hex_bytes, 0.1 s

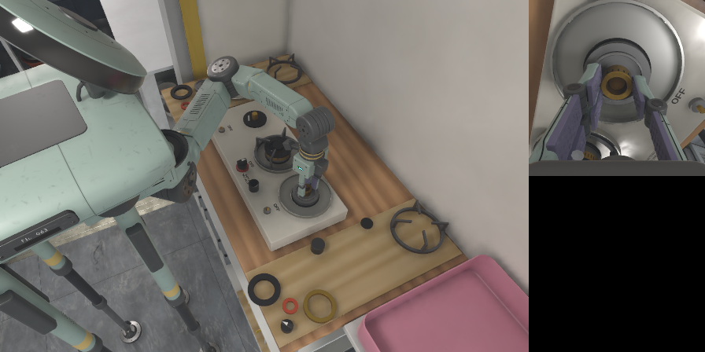R 113 849 622, 0 100 0, -67 0 -75, 31. Base. Camera 1763, -1 79 61, 100 1 0

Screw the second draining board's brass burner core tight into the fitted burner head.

802802804800800800A73800800800
